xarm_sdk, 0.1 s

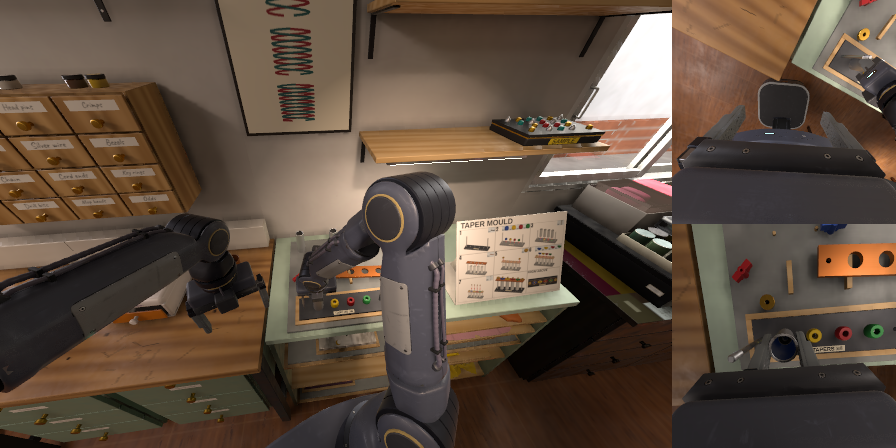R 451 -195 100, 31 -12 -94, -37 -93 0, 34. L 377 21 275, 0 0 -100, 0 -100 0, 110. Base. Camera 48 -42 738, 68 -37 -63, -48 -88 0
right.set_servo_cartesian([450.9, -194.5, 100.0, -179.9, -19.7, -21.5])
right.set_gripper_position(262)
left.set_servo_cartesian([377.3, 20.8, 275.4, -179.9, 0.1, 0.0])
left.set_gripper_position(850)
base.move(0.0, 0.0, 0.0)

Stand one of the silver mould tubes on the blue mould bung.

right.set_servo_cartesian([450.9, -194.3, 98.5, -179.8, -19.7, -21.5])
right.set_gripper_position(339)
left.set_servo_cartesian([377.0, 20.8, 275.5, -180.0, 0.2, 0.0])
base.move(0.1, 0.0, 0.0)
